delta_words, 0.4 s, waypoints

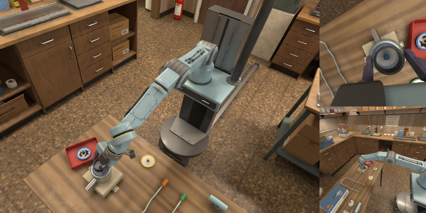R -150 781 375, -39 86 -32, -63 0 77, 64. Base. Camera 1706, 7 72 69, 100 -9 0

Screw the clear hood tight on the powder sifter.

R right 12 down 1 away 15 ccw 35 B500500500
